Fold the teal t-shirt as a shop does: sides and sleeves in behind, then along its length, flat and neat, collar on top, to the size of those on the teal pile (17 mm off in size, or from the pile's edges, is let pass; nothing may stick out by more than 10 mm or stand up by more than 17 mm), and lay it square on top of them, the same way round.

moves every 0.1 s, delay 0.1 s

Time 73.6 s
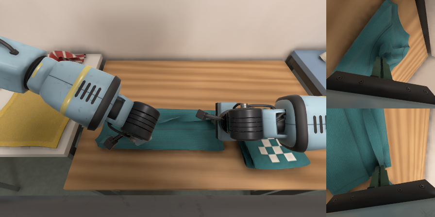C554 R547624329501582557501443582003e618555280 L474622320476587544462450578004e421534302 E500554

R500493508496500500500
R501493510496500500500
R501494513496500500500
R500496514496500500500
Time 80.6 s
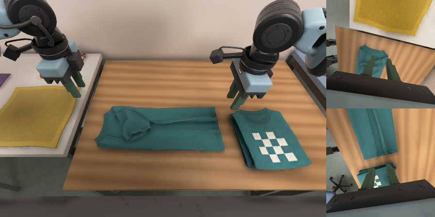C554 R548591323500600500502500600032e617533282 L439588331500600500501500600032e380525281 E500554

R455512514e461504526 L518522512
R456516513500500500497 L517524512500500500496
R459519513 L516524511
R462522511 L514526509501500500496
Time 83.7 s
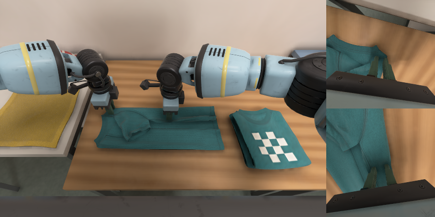C554 R505627335500600500502500600024e573552302 L450625340500600500501500600014e395544293 E500554

hold
hold
R501501500 L499500500
R501499500500500500503 L499498500500500501503
R501496500 L499495500
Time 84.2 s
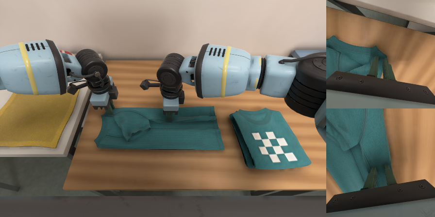C554 R505627335500600500501500600024e573552302 L450625340500600500501500600014e395544293 E500554

R501493500500500500505 L500493500500500500505
R502491499 L501491499
R504490499500500500512 L501490498500500500514
R507490498 L501491496
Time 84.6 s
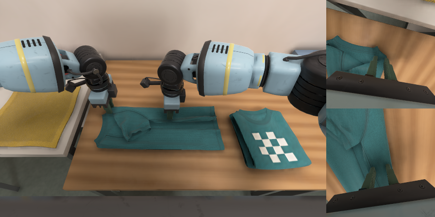C554 R506624334500600500501500600036e574551302 L450622340500600500501500600026e394543293 E500554

R511492497500500500516 L502492494500500500519e498492499
R518493494e519491497 L503492491
R526493491500500500519 L504493487500500500524
R533493488 L505493484
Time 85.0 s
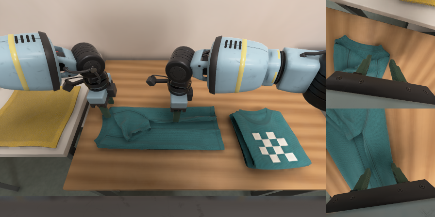C554 R512620333500600501501499600065e580548301 L451619336500600500501500600058e393540292 E500554

R536495486499500500520 L506494482500500500524
R536495487 L506495483
R534496487500500500516 L505497483499500500520
R527498489e525494489 L504498486
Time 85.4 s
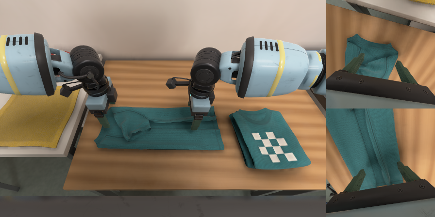C554 R527618327500600500501500600099e595546296 L453616329500600500501500600096e391538291 E500554

R520500491500500499503 L503499489500500500504
R515503492 L502503492
R512507494499500500500 L502507493
R508511495 L501511495
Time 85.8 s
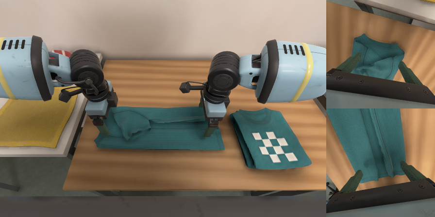C554 R536618323500600501501499600108e604544292 L454616324499600500501500600107e390538290 E500554

R505512496 L501512497
R502513498 L500513498
R501513500 L500513499
R500511500 L500512500
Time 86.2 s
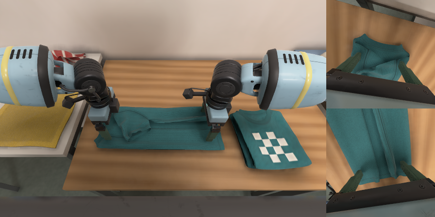C554 R538623322500600500501500600108e606547290 L454622323499600500501500600107e390540290 E500554

R499510500 L500510500
R499507501 L500508500
R500505501 L500505500
Le502498501
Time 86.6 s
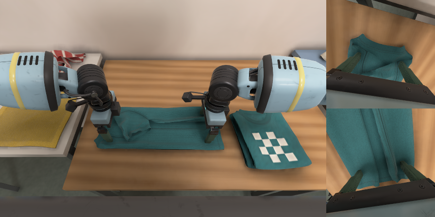C554 R538627322500600500501500600108e605549291 L455625323500600500501500600108e390543291 E500554

hold
hold
hold
hold
R500503501500499500500 L499502499500499500500
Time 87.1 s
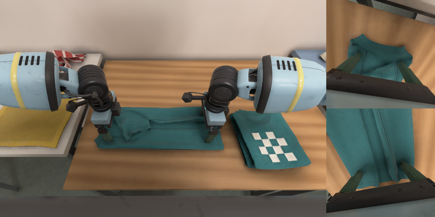C554 R538627322500600500501500600108e605549291 L455626323500600500501500600108e391542291 E500554

R500503503500497500500 L499502496500498500500
R500503507500495500500 L500502493500495500500
R500503510500493500500 L500502490499493500500
R500503513500491500500 L501502487499492500500
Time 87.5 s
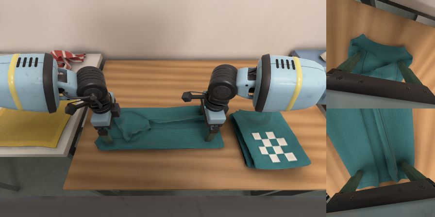C554 R538627324500600500496500600108e605549291 L455626321500600500496500600107e390542290 E500554

R500503515500490500500 L501502485500490500500
R499503516500490500500 L502502484500489500500
R498503515500489500500 L503502484500489500500
R497503515500489500500 L504502484500489500500
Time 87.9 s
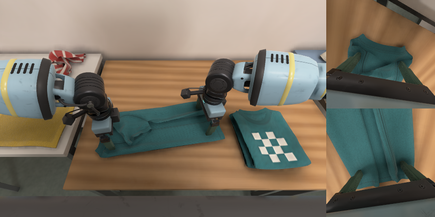C554 R537627330500600500482500598108e602549292 L455626315500600500482500598107e388543289 E500554

R497503516500489500500e489498506 L504502484499489500503
R497503516500489500500 L505502484499489500500
R497503515500489500500 L506502484500489501500
R496502514501489500500 L507502484500489501500e504499503
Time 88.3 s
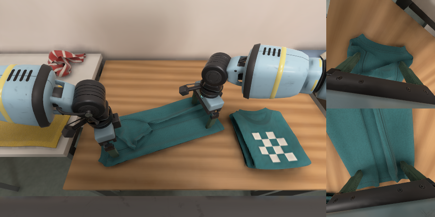C554 R536627336500600500469500595108e598549295 L457626309500600500468500595110e388543289 E500554

R496503514501489500500 L509502484500489500500
R495503514500489500500 L509502485500489500500
R494503514500489500500 L509502485500489500500
R494503514501489500500 L510502485500490500500
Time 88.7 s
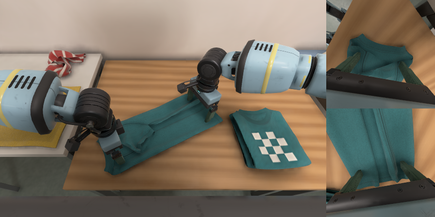C554 R534627341500600500454500589108e593549297 L460626303500600500453500588110e389544290 E500554

R495503513501489500500 L512502485500489500500
R495503512500489500500 L513502486500489500500
R494503512500489500500 L513502487500490500500
R494503510501491500500 L511502489500491500500
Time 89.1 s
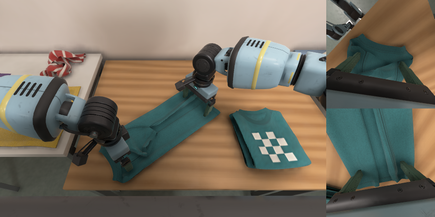C554 R532627347500600499439501579108e588550298 L465626296500600500439500579110e392546292 E500554

R495503508501492500500 L510502491500492500500
R497503506500494500500 L508502493500494500500
R498503504500496501500 L505502495500496501500
R499503503 L503502497
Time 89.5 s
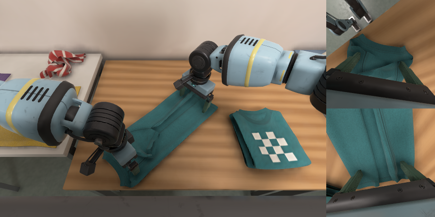C554 R530627350500600499431501573108e584551299 L469626293500600500431500572110e395547293 E500554

hold
L500502500
hold
L500502500500500500500
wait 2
R499503502501499500500 L501502499500499500500
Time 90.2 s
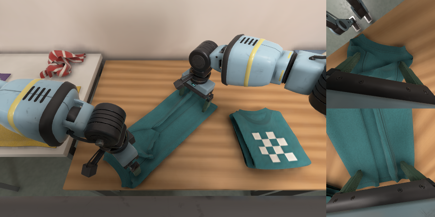C554 R530627351500600500431500572108e584551300 L470626292500600500430500572110e396548294 E500554

R498503503501497500500 L503502498500498500500
R497503504500495500500 L506502495500496500500
R497503506500494500500 L509502493500494501500
R496503507500492501500 L512502492500493501500e514502507
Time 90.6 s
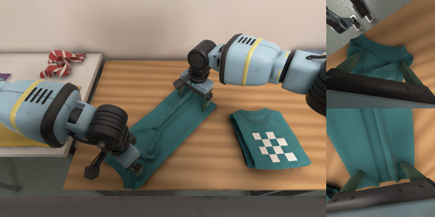C554 R529627351500600500428501569108e583551300 L471626291500600500428500569110e397548294 E500554

R495503507500491501500 L515502491500491500500
R494503508501491500500 L516502491500490500500
R493503508501490500500 L517502491500490500500
R494503507500490500500 L518502491500490500500
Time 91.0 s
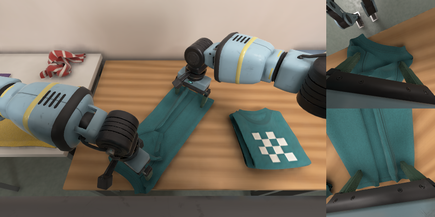C554 R527627355500600500419500559108e579552301 L478626287500600500419500558110e403550297 E500554

R494503507500489500500 L519502491500490500500
R494503506501489501500e491499502 L520502492500490501500
R493503505501490501500 L520502492500490501500
R494503505500490500500 L521502492500490500500
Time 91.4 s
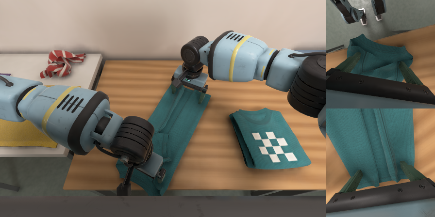C554 R524627357500600500412500548108e574552302 L485626284500600500412500548110e411553299 E500554

R494503505500490500500 L521502493500490500500
R494503504500489501500 L522502493500490500500e525506504
R495503504500489501500 L523502493500490500500e526504504
R495503503500490501500 L524502494500490500500
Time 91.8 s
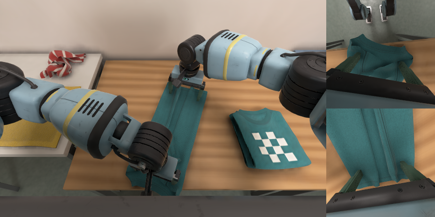C554 R522627359500600500405500532108e570552302 L495626280500600500406500533110e420556301 E500554

R494503502500490500500 L524502495500490501500
R495503501501490500500 L524502496501490501500
R495503501501489501500 L524502496501490500500
R496503500500490501500 L524502496500490500500
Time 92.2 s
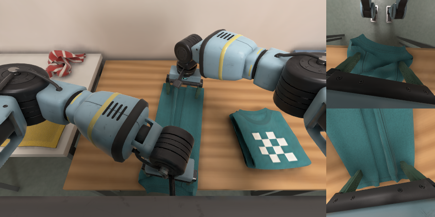C554 R520627360501600500402501519108e568553302 L505626278500600500402500518110e431558302 E500554

R496503500500491501500 L524502497500490500500
R497503500500491501500 L522502498500492500500
R498503499500492500500 L518502498500493501500
R499503499500495500500 L513502499500495501500
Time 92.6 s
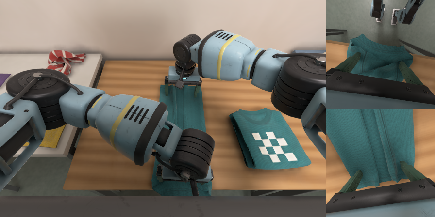C554 R519627360500600500400500506108e567553302 L514626276500600500400500506110e440561301 E500554

R499503500500497501500 L508502500500497500500
L504502500
hold
hold
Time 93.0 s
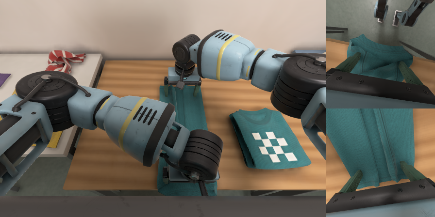C554 R518627360501600500400501502108e566553302 L517626276500600500400500502110e444562301 E500554

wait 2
R500500500 L500500501
R500496500 L500497501500500501497
R500490500500501501500 L500493501
R500485500500502500497 L500490501
R500484499500504500500 L499488500
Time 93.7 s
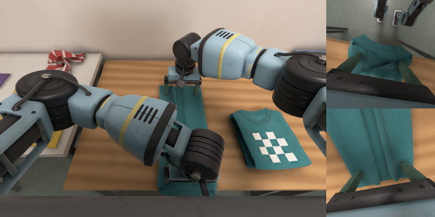C554 R518625360500600500400500503108e567552302 L517624276499600500400499502107e445561301 E500554

R499486499499507501493 L498488501500499500495
R500489500499511501500e501491501 L498488501
R501491500499515501495 L498488501500500500494
R501490500498517501500 L498488502
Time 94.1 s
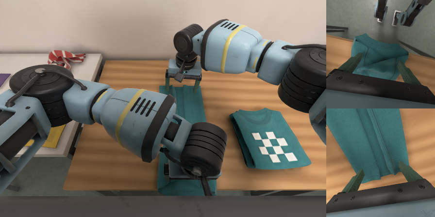C554 R518619360499600500401499513099e569549302 L516619276500600500400500501102e444558302 E500554

R501491500498517501494 L497489502500500500494
R501491500499517501500 L495489503
R502492500499517502494 L493489504500500500494
R503492500498518502500 L492489505
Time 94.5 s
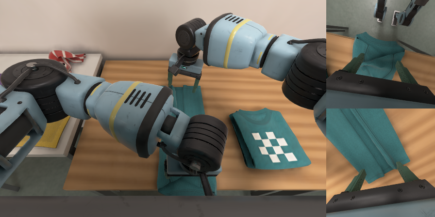C554 R519615360498600498407498538088e570547302 L515614277500600500400500501090e442555302 E500554

R503493500498518501495 L491489505499500500494
R503493501499517501500 L490489505e489490502
R504493501499517501494e505494500 L489489506500500500494
R504493501498517501500e505493499 L488489507
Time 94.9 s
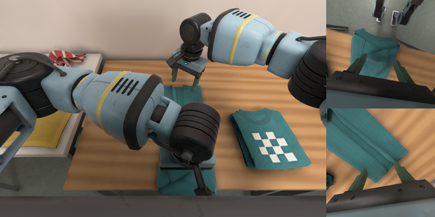C554 R520612360495600498421497561077e572546302 L511609280500600500400500501078e438552303 E500554

R504493501498517501494 L487490508500500500494
R505495501498517501500 L485490508
R505493501499518502495 L485489509500500500494
R506495501499518502500 L484490509
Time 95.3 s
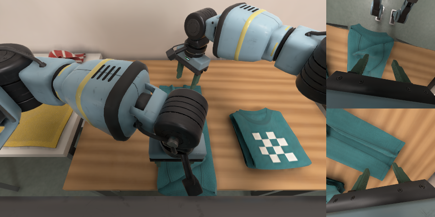C554 R522609360492600497439498580065e575543302 L505604283500600500400500501066e431548303 E500554

R506496501499517501494 L482491509500500501494
R506496502498517501500 L481490510
R506496502498517501494 L481490511500500500494
R507497502499517501500 L480490511
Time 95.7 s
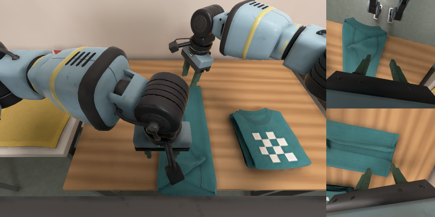C554 R524607361489599498463498593054e578543301 L498600287499600500400499501054e423545303 E500554

R508498502499517501495e508496498 L479491512500500500495
R508498502499517502500e508496499 L479491512
R507498501499515502500 L479492511500500500497
R506500500498512501500 L483494509
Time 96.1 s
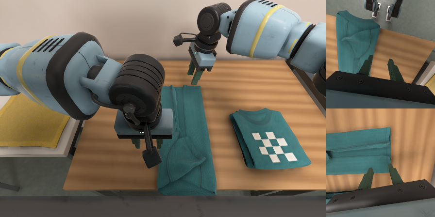C554 R528605362487599500488499599043e582542301 L489596292500600500400500501043e412543300 E500554

R504500501499508500500 L489496506
R502501501500504500500 L494498504
R501500500500502500497
R500500500
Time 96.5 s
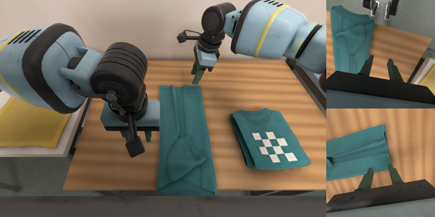C554 R530605362486599500501500600043e584542300 L484594295500600500400500501040e407542299 E500554

hold
hold
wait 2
L501500498499500500500
L503500496497501498500
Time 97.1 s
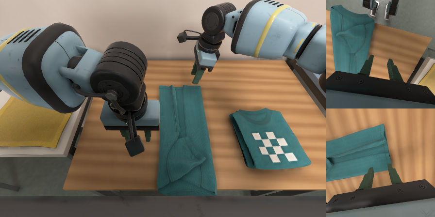C554 R530605362486599500502500600040e584542300 L484594295500600500400500501040e407542299 E500554

L505500493495501497500
L506501491493501496500e497502499
L508500488491502494500e498503499
L511499486490502492500e495506498
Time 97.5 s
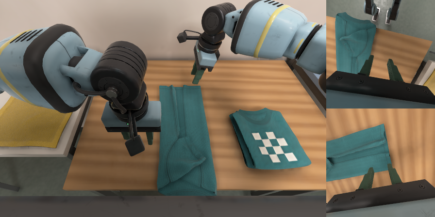C554 R530605362486599500502500600040e584542300 L486594292504600493400504503040e406543298 E500554

L513497483488502490500e495508498
L515494482486502488500e495509497
L517492481485502487500e495512497
L519487482484502485500e496511497
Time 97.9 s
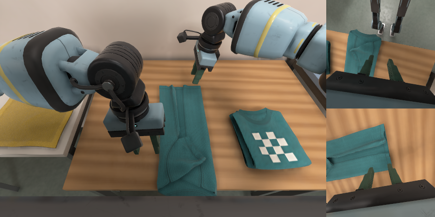C554 R530605362486599500502500600040e584542300 L491592285517595475402518504040e404546298 E500554

L520485482483501483500e493513496
L521480484482499481500e492514495
L522474487481498480500e492514494
L523469491481496478500e492515493
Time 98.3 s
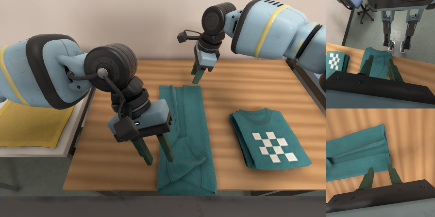C554 R530605362486599500502500600040e584542300 L499585278538579453409542497040e402551296 E500554

L523465497481494476500e492516493
L521462504482491475500e491517492
L519458513481488475500e490518491
L515457523481486475500e491517490
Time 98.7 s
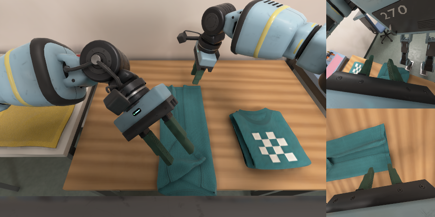C554 R530606362486599500502500600040e583542300 L508573276562550439426564479040e399558293 E500554

L511457532481483475500e490518489
L505458542482480476500e490518488
L499463552482477478500e490518487
L493469561481475480500e490517486
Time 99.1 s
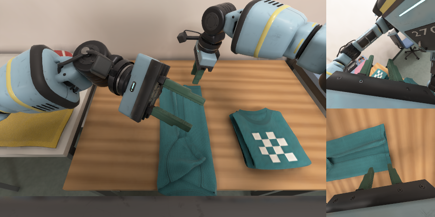C554 R530605362486599500502500600040e584542300 L514552289587502452466574442040e395565289 E500554

L486478567481473483500e490517486
L479488573480471486500e490517485
L472499575480471489500e491516485
L468510577480470494500e492513487
